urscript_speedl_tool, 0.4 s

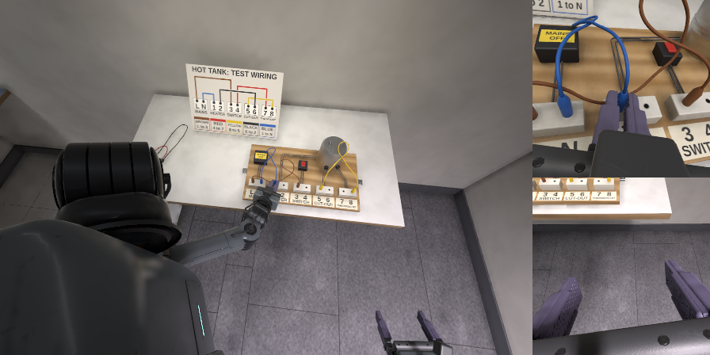R 349 708 -50, 9 65 75, 99 -14 0, 94. L 34 869 412, 33 45 83, 93 0 -37, 10. Base. Head 71 63. Camera 1770, 0 89 45, 100 0 0

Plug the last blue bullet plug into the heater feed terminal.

speedl(in_tool([0.000, 0.000, 0.000, 0.00, 0.00, 0.00]), a=5) # right
rq_move(0) # right
speedl(in_tool([0.000, 0.000, 0.000, 0.00, 0.00, 0.00]), a=5) # left
rq_move(185) # left
set_base([0.000, 0.000, 0.000])
set_head([0.00, 0.00])
